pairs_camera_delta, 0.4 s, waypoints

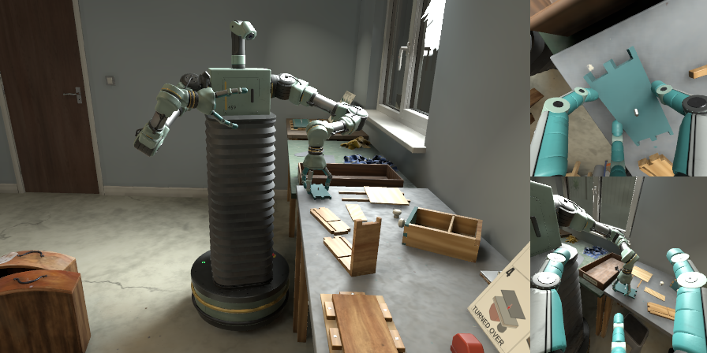R -110 -268 1348, 88 -1 48, 39 59 -70, 142, tips 0 -82 147, 71 41 147, -71 41 147. L 201 48 1536, -2 95 31, 99 -1 10, 75, tips 0 58 146, 33 -22 147, -33 -22 147. Base. Camera 1365, 1 -95 -31

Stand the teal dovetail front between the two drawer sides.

R: position x=+0 y=+0 z=+0 rotation rx=-0.1 ry=+0.0 rz=+0.0 | L: position x=+4 y=-24 z=-71 rotation rx=-8.1 ry=+25.1 rz=+3.9 grip=-14 thumb thumb_x=+0 thumb_y=-26 thumb_z=-3 index index_x=-8 index_y=+19 index_z=-4 middle middle_x=+8 middle_y=+19 middle_z=-4 | base forward=+0 left=+0 turn_left=+0.0
